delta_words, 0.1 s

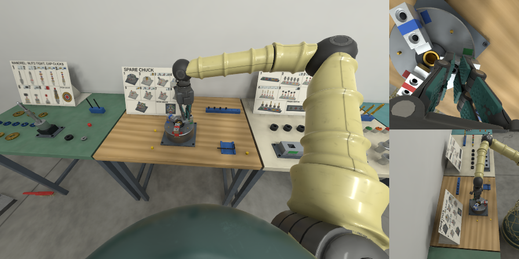R -49 437 549, 0 100 0, 95 0 31, 11. Base. Head -15 45. Camera 1426, 0 71 71, 100 0 0

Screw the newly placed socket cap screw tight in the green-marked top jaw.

R left 1 up 1 near 1 ccw 27 B500500500 E501500
